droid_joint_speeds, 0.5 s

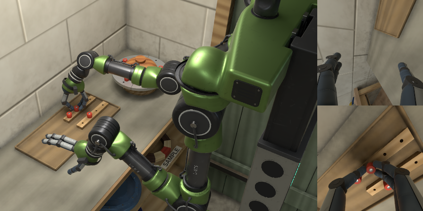R joints -13 41 54 27 -65 135, 730 -28 43, 0 0 -100, -61 -79 0, 15, tips 0 -16 145, 12 15 146, -12 16 146. L joints 11 -8 138 0 -108 0, 510 307 179, 87 18 -46, -45 -9 -89, 126, tips 0 75 145, 12 -74 147, -12 -74 147. Torso joints 547. Base. Camera -177 935 1180, 35 -67 -65, -86 -50 4

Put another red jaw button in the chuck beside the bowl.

[0.14, -0.08, 0.43, 0.01, -0.38, 0.04, 1.00, 0.000, 0.002, -0.001, 0.000, 0.000, 0.000, 0.000, -0.004, -0.001, 0.00, 0.00, 0.00, 0.00, 0.00, 0.00, 0.00, 0.000, 0.000, 0.000, 0.000, 0.000, 0.000, 0.000, 0.000, 0.000, 0.000, 0.000, 0.000, 0.000]
